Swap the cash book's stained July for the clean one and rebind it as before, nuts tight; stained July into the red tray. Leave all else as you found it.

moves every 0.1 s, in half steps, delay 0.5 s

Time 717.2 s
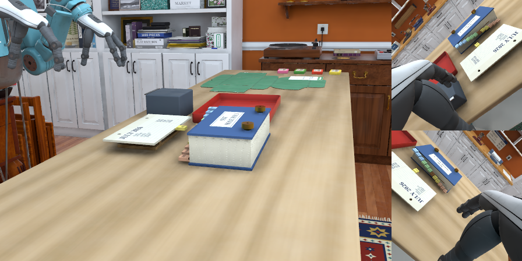C517 R419527473500600500595500470096t515488623i521606624m504606625e352535470 L436537555500600500405500530096t515512623i521394624m504394625e377537600

hold
Lm500502500
Li498500500m500519499
Li496500500m500544485
Li495500500m501555462
Lm502541456
Li498500500m502517469
Lm501504487
Lm500501494
Lm500500496
Rm500498500 Lm500500497
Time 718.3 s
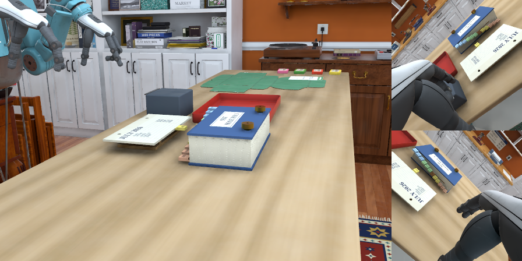C517 R419527473500600500595500470096t515488623i521606624m504606625e352535470 L436537555500600500405500530076t515512623i517395624m505448599e377537600

Ri498500500m500481499
Ri496500500m500456485
Ri495500500m501445462
Rm502459456
Ri498500500m502483469
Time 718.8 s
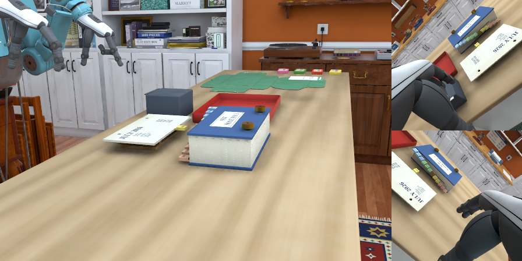C517 R419527473500600500595500470096t515488623i521606624m504606625e352535470 L436537555500600500405500530072t515512623i516394624m506456575e377537600

Rm501496487
Rm500499494
Ri500499500m500500496
R506504497504500499500t500506501i499494501m500500497e498500490 L507502495496500501500t500494501i500505501
R517512489508500497500t500511501i499489501e494500477 L520506487492500503500t500489501i500511501
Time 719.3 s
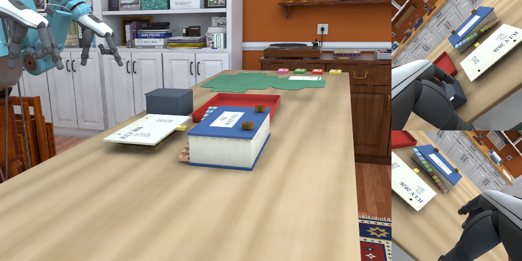C517 R419527473500600500595500470072t515488623i516604624m505545585e352535470 L436537555500600500405500530072t515512623i516394624m506456575e377537600

R531524479515500494500t500512501i500486501e488500461 L540512474483500505500t500488501i500512501e522496499
R548538470525500492500t500513500i500487500e482500450 L561518460475500508500t500487500i500513500e532494499
R559546465533500491500t500506501i500494501m500500499e481496440 L574524452469500509500t500494501i500507501m500500499e535494491
R565548462535500489500t500523499i501479499m500500497e481492430 L579526448465500509500t501478499i501523499m500500497e539490492
R565548462535500489500t500504500i500499500m500500499e484488434 L579526448463500510500t500496500i500502500m500500499e538490486
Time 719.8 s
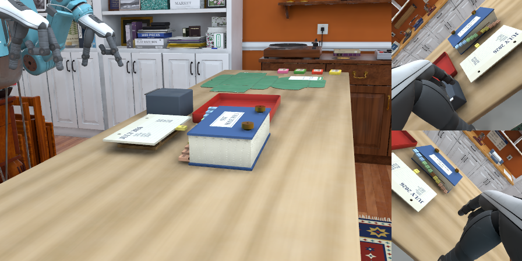C517 R420528472501600502595500470066t515491624i515601625m506544575e352535469 L438537554499600498405500530067t515509624i516398625m506456575e377537600

R563548462535500489500t501514499i501487499m500500499e492490459 L577524450465498509500t500483498i500515498m500500499e541486490
R552540468529502490500t500493500i500509500m500500502e498496484 L565520460471498508500t499507500i499491500m500500502e538486496
R537528478519502491500 L546516473481500505500e525490494
R521516489511500494500m500500501 L526510484488500502500m500500501e511496492
hold
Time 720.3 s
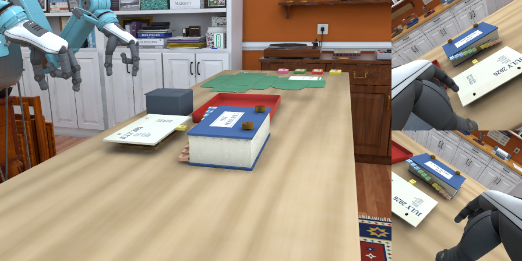C517 R434539465508596527596501471032t515513625i515578626m506544573e348535455 L455543541491596473405499530033t516487625i516422626m506456573e385536598

hold
hold
L500500500
hold
R500498500 L500498500
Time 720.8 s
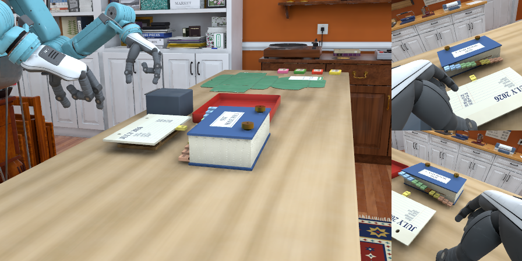C517 R445546460514588545596500471041t515509625i516585626m506544574e348533450 L467546533486588455405499530041t515492625i515415625m506456574e394533595

Re506510499 Le504510499
Re508518497 Le508518499
Re509520495 Le510520498
Re511520494 Le512520500
Re513524494 Le516524500
R500498500e517528491 L500498500e518528497
Re519530491 L500498500e520532497
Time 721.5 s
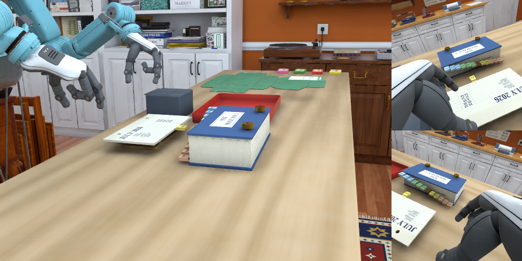C517 R445546460514588545596500470042t515508625i516586626m506544574e348533450 L467546533486588455405500530042t515492625i515414625m506456574e394533595

Re521532491 Le522534497
Re523534490 Le523534494
Re525534490 Le525534494
Re527532490 Le527534494
Re527532490 Le529532494
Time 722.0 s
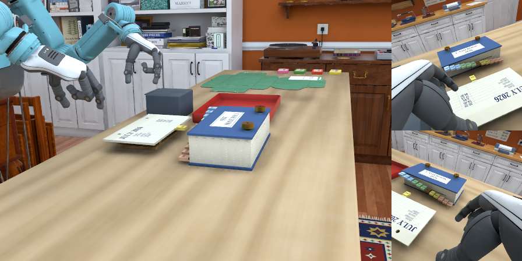C517 R445546460514588545596500471042t515508625i516586626m506544574e351540448 L467546533486588455405500530042t515492625i515414625m506456574e397540595

Re529532490 Le529532494
Re531530489 Le529532492
Re531530489 Le531530491
Re531528489 Le531530491
Re533528489 Le531528491
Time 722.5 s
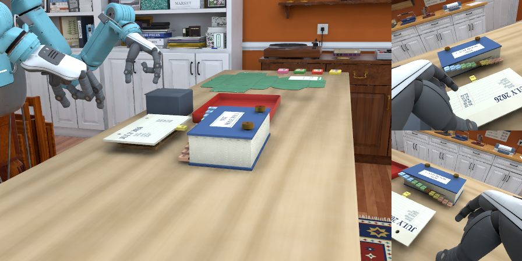C517 R445546460514588545596500470042t515508625i516586626m506544574e358549446 L467546533486588455405500530042t515492625i515414625m506456574e404549594

Re533528491 Le533528489
Re533526491 L500500500e533526489
R502502500e529520492 Le527522490
Re523516492 L500502500e521516493
Re517512495 Le516512496
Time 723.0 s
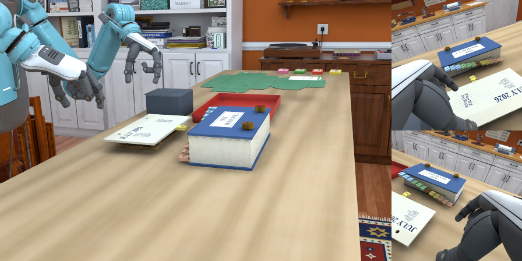C517 R445546460514588545596500470042t515508625i516586626m506544574e365557443 L467546533486588455404500530042t515492625i515414625m506456574e412557591

hold
R500502500e508506499 Le508506497
hold
hold
hold
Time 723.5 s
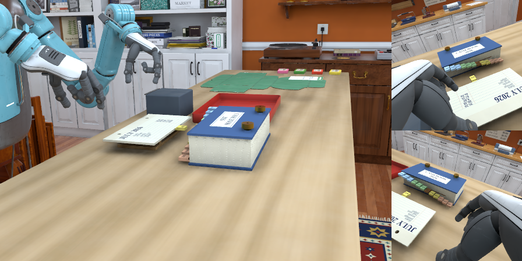C517 R445546460514588545596500470042t515508625i516586626m506544574e373563440 L467546533486588455405500530042t515492625i515414625m506456574e420563589

hold
hold
hold
B505502499
B518507497
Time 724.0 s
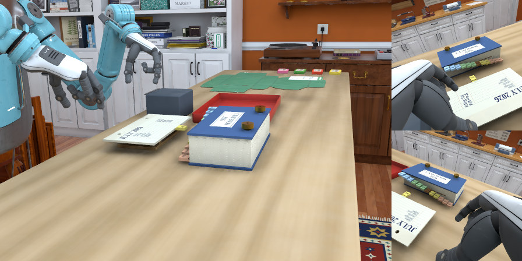C517 R445546460514588545596500471042t515508625i516586626m506544574e375565440 L467546533486588455405500530042t515492625i515414625m506456574e422564588

B532513495
B543518494
B548520493
B547519493
B539515494
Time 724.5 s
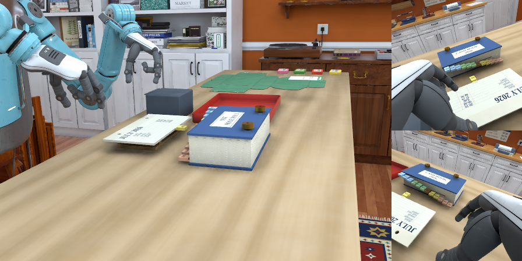C517 R446546459514588545596500470042t515508625i516586626m506544574e376565440 L468546532486588455405500530042t515492625i515414625m506456574e422565588

B527510496
B511504499
hold
R494498501
hold
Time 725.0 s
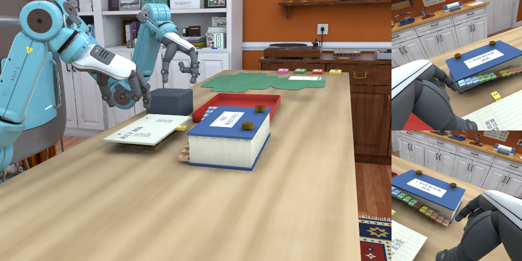C517 R471546459515588545595500468042t515508625i516586626m506544574e398565441 L495546531485588456405500532042t515492625i515414625m506456574e448565588

hold
hold
hold
R514502496e500492486 L514502496e508492511
R531504489e502484473 L531504489e517484520
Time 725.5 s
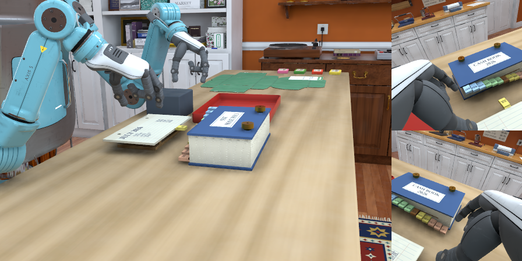C517 R474546459515588545595500468042t515508625i516586626m506544574e405565441 L499546531485588456406500533042t515492625i515414625m506456574e455564588

R554508480e513480480 L554506482e524480509
R571510473 L573508477
R585510471 L585512473
R588510468 L589512472
R587514471 L589512470
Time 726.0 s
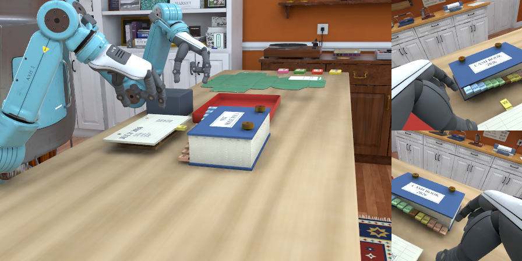C517 R477547458515588545595500468042t515508625i516586626m506544574e405564440 L502547530485588456405500533042t515492625i515414625m506456574e456564589

R489502506500500500500 L506506499500500500500
hold
R475496508 L504504499500500502500
L506504499
hold
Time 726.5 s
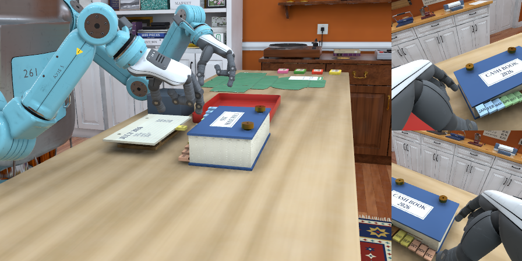C517 R497549451515588545595501468042t515508625i516586626m506544574e412557437 L517548525484588456406499533042t515492625i515414625m506456574e463558587

R502502500 L502500500
R508508499 L508506497
R516516498 L515514494
R524526496 L521524489
R527532494 L526530486500500498500
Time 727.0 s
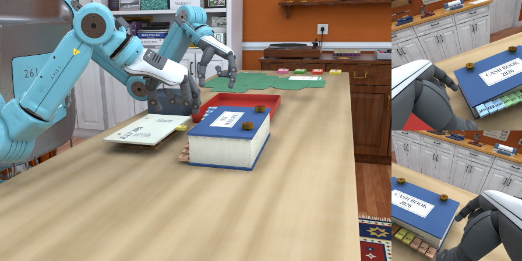C517 R493548452515588545595500468042t515508625i516586626m506544574e411558437 L517549525483588456406498533042t515492625i515414625m506456574e463558587

R498496500 L502500500500500500500
hold
hold
hold
hold
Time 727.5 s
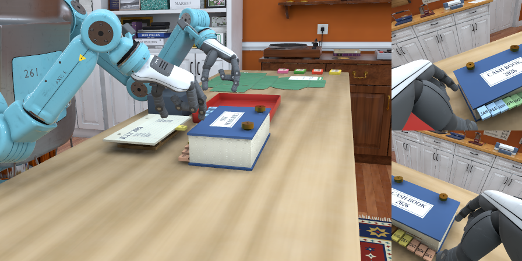C517 R496552452515588545595501468042t515508625i516586626m506544574e412558438 L519551524483588456406499533042t515492625i515414625m506456574e463558586

hold
Le508490529
Le519474560
Le523462571
Le521456570
Le520452564
L500500500e519448558
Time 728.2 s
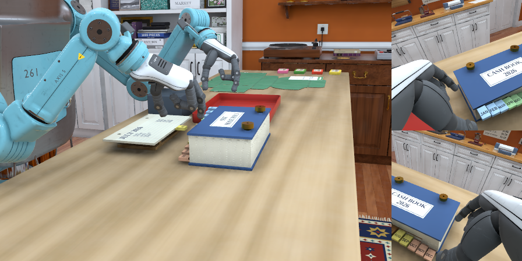C517 R495551452515588545595500468042t515508625i516586626m506544574e412558438 L519551524483588456406499533042t515492625i515414625m506456574e463558586

Le516444554
Le515440548
Le515440542
L500500500e511440535
Le510440529
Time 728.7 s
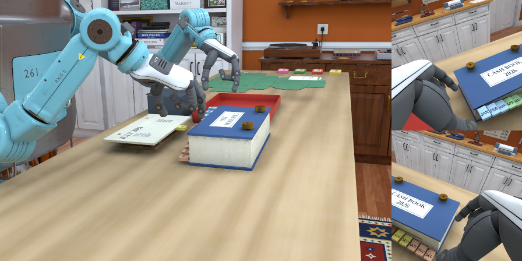C517 R495551452515588545595500468042t515508625i516586626m506544574e412558438 L520551524484589457406499533042t515492625i515414625m506456574e468548603

Le508442525
R500502500
Le501484506
hold
L500500500
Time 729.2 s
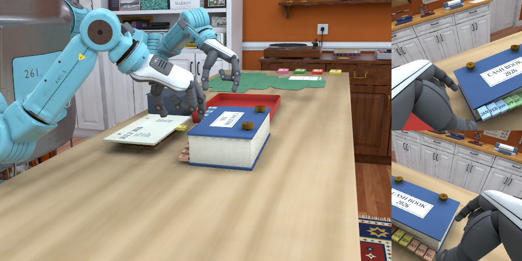C517 R495551452515588545595500468042t515508625i516586626m506544574e412558438 L520551524483589457406498533042t515492625i515414625m506456574e472532615

hold
R502500500 L504500499
R513500494 L514500496
R528504488 L529502490
R546508481 L546506483500500498500
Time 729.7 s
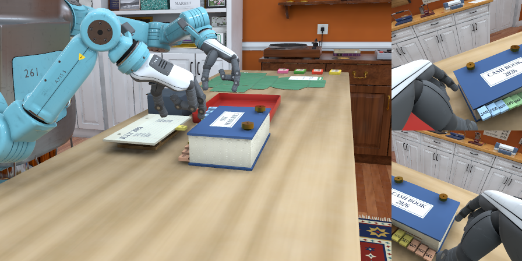C517 R495551452515588545595500468042t515508625i516586626m506544574e411558438 L520551524483588456406499533042t515492625i515414625m506456574e473524619

R554514480 L556512479500498498500
R544522485 L546522481
R529528494 L528528486
R514526500 L513528492500500498500
R506520501 L503520495
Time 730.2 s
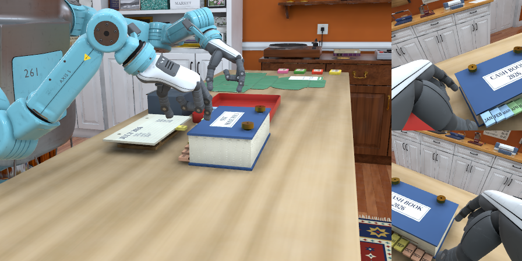C517 R499551450515588545595501468042t515508625i516586626m506544574e413556438 L524552523483588456406499533042t515492625i515414625m506456574e474524616

L500510498
hold
hold
R498502502 L498502500
R500510502 L498510500
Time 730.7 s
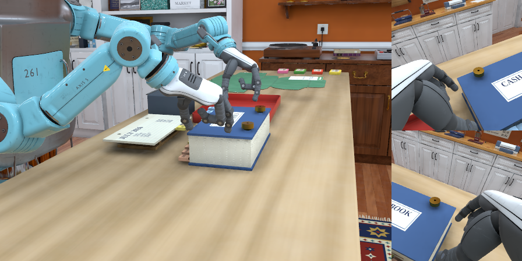C517 R508557448514588545595501468042t515508625i516586626m506544574e417554439 L532558519484588456405499533042t515492625i515414625m506456574e477526609

R501518504 L500520498
R501528506498502498500 L499530496
R501536508 L497536494
R501532508 L497530494
R503524506 L497522494498500500500
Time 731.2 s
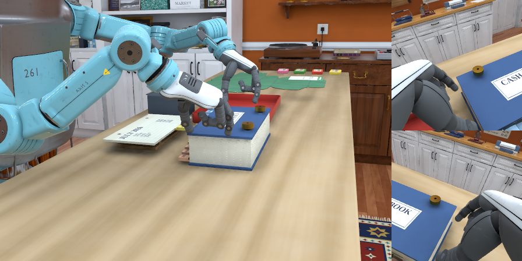C517 R508559448515588545595500468042t515508625i516586626m506544574e416554439 L532559519485588456405500532042t515492625i515414625m506456574e477527609

R503514506 L499512494
R503506508e499500494 L499506492
R502502510e498496488 L497502490
R502500512e498496490 L494500489
R502498516 L492500487
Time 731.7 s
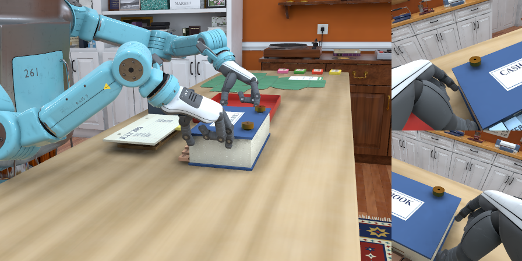C517 R509566450516588544595499467042t515508625i516586626m506544574e414558441 L532566517485588456405500532042t515492625i515414625m506456574e476530608

R503500520 L489500483500500500500t501500500
R504500524t503499500 L487500480
R504500526t505499500 L487500478t504500500e505496491
R504502526t507498500 L487502478t507500500i504501500
Rt508498500i504499500 Lt508501500
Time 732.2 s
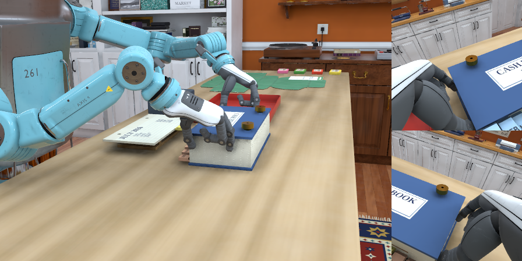C517 R509567451516589544594499467041t513508625i515586625m506544574e413558440 L531567515485588455405500532042t513492625i514414625m506456574e476532607

R504500526t510498501i505498501 L487500480t510501501i505502501
R504496526t511498501 L487496480t511501501
R504490524t513498501i506497501 L489490479t512501501i506503502
R506484523 L488484477t513501500
R506476523t510499501i505498501 L487476478t510501501i505502501
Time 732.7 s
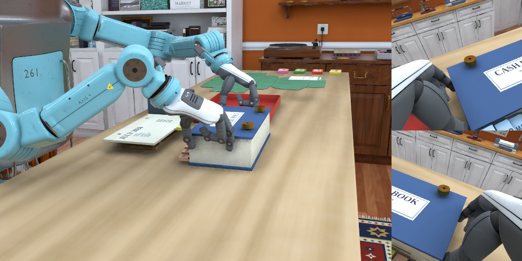C517 R509567452516589542594500465042t509509624i512587625m506544574e413558440 L530567515486589457405500530042t509492624i512413625m506456574e476531606

R504468524t507500500i504499500m500500499 L487470478t507500500i504501500m500500499
R504466524t506501500i503499500 L487468478t506500501i503501500
R503472522t505500500m500500499 L486472476m500500499
Rt506500501m500500499 Lm500500499
R503484522 L487482478
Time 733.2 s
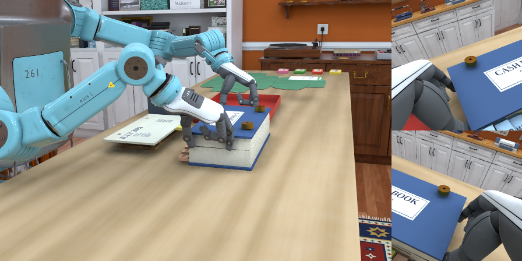C517 R509567453515590542594501465042t510508624i512586625m506544574e414558440 L531566515486589457405499530042t510492624i512414626m506456574e476530606

hold
hold
hold
hold
B500494500
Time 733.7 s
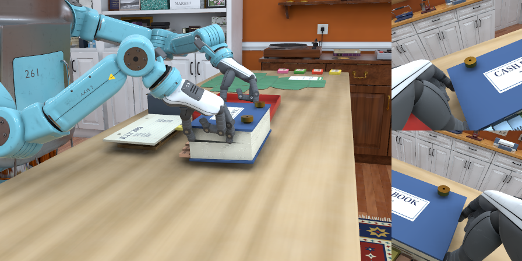C517 R509563453515589542594501465041t509509624i512587625m506544573e415556440 L530563515485589457405499530042t508492624i512412625m506456573e477529606

B500483500
R503488518 B500470500
B500459500
B500451500
B500444500
B500440500
B500438500
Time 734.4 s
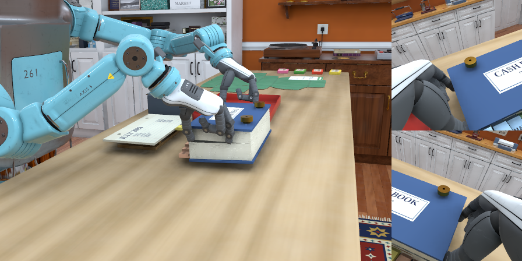C517 R508563451515590542594501465041t509509624i512587625m506544573e414556437 L530563513486589457404499529042t508492624i512412625m506456573e476529603

B499438500
B499440501
B500446501
B500454500
B500463500
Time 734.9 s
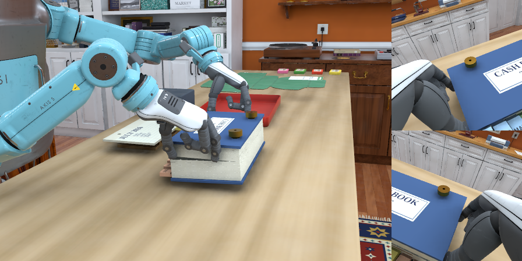C517 R499563424515589542594501465041t508509624i512587625m506544573e405556410 L520563485486589457404499529042t508491624i512412625m506456573e467529577

B500473500
B500485500
hold
L489486483
hold
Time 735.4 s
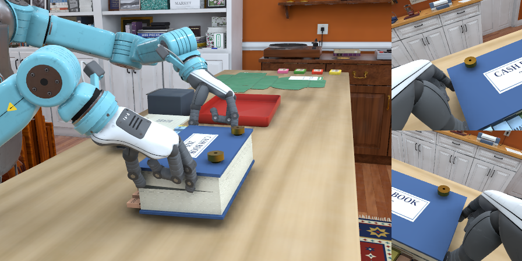C517 R489563393515589542594501465041t508509624i512587625m506544573e395556381 L510563455486589457404499529042t508491624i512412625m506456573e456529547

hold
hold
hold
hold
R494486525 L477484481
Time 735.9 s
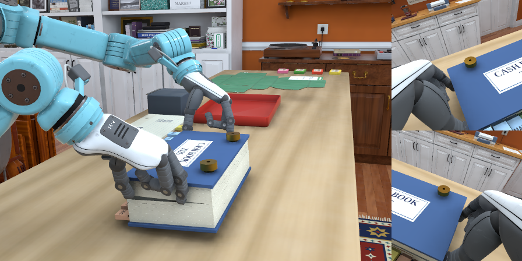C517 R486563387515589542594501465041t508509624i512587625m506544573e392556373 L507563449486589457404499529042t508491624i512412625m506456573e454529540

R480486529 L464484487
R461486536 L445484494
R446488543505494495500 L431484498
R436488546 L421484502496506499500
R434488546 L415484503
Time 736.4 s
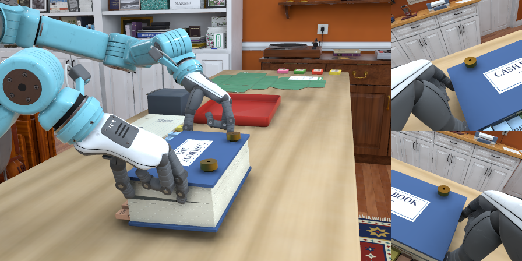C517 R486563387515589542594501465041t508509624i512587625m506544573e392556374 L507563449486589457404499529042t508491624i512412625m506456573e454529540

R432490547505492495500 L413484503
R432492547 L415486503496508501500
R438490546 L421488502
R448492542 L431490498e489496522
R465496536 L446494492
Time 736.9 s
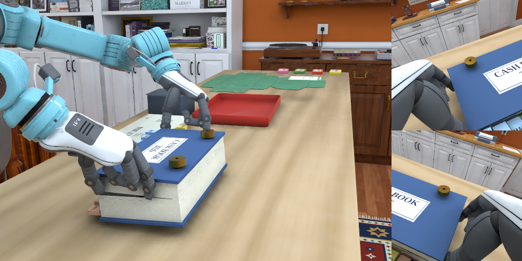C517 R475563391515589543593501465041t508510624i512588625m506544573e384562373 L496563453486590458404499529042t507491624i512412625m506456573e450530548

R480498529505492495500 L463496485494508501500
R494500525 L477498481
R500502524 L483500480
R502502524 L485500480
R501502522 L485502480
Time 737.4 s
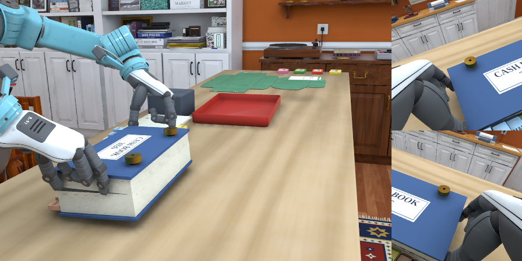C517 R456564397515589543593501464041t508510624i512588625m506544573e373569373 L477563459487590459404499528042t507491624i512412625m506456573e445530557

R503502522 L485500480
R501500522 L485496480
L487496480
hold
hold
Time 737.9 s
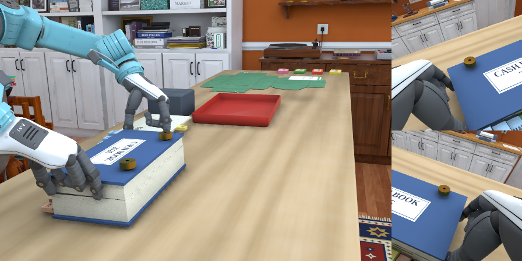C517 R455566398515588544594501465041t507510624i512588625m506544573e369570374 L475565460486590459404498528042t507491624i512411625m506456573e444531558

R503498518 L487496484
R502498512 L490496487
R501498506 L495496493
R500496500 L498496498
R499496496t506499500i503498501 L501494504t506502500i503503500
R499496492t505497500i502500501m500500501 L503494506t505503500i503501500m500500501
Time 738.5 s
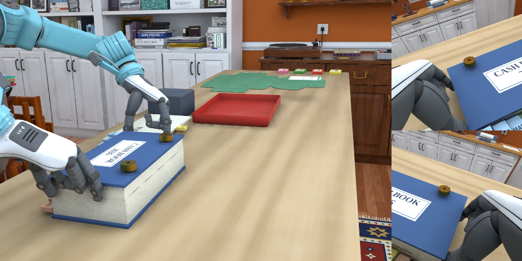C517 R454567398516588544594501465041t508510624i512589624m506544573e368571374 L475566459486590459404498529042t507491624i512411625m506456573e444531558

R497492490t503496500i501502501 L503492508t504503500i502499500
R496488488t502496500i501502500 L504488512i501498500
R496478488m500500501 L504476514t501502500m500500501
R496464488t500502500 L504464512t500498500i500502500
R497446490t500501500 L503448510t500499500i500503500
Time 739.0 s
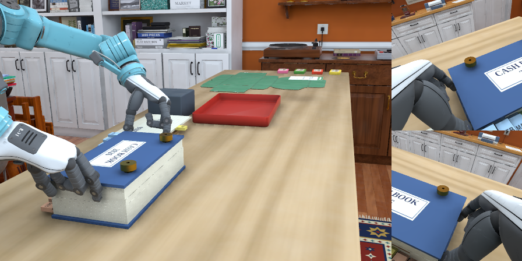C517 R454567396516588546594500467041t512509624i514587625m506544573e368571373 L476565460485589457405499531043t512492625i514413625m506456573e443531560

R497436492i500499500m500500499 L503436508m500500499
R497442494m500499500 L503442506m500500501
R497456496m500500499 L500456502t500499500m500500501
R500476498t500501500i500498500m500500501 L500476500
R500490500i500499500m500501500 L500490500
